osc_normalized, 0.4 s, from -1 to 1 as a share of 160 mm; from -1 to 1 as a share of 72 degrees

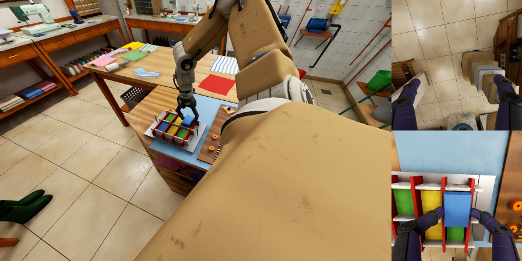R 329 -461 83, -1 1 -100, -99 -12 1, 43, tips 0 -29 146, 0 30 147. L 331 336 340, 0 0 -100, 0 -100 0, 126, tips 0 75 146, 0 -74 147. Base. Head -60 50. Camera 55 -68 566, 32 -55 -77, -87 -50 0

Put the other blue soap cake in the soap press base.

[0.000, -0.003, -0.034, 0.000, 0.000, 0.000, 0.56, 0.000, -0.008, 0.002, 0.000, 0.000, 0.000, 0.000, 0.000, 0.000, 0.000, 0.000, 0.000, -1.00, 0.000, 0.000, 0.000, 0.000, 0.000, 0.000, 0.000, 0.000, 0.000, 0.000, 0.000]
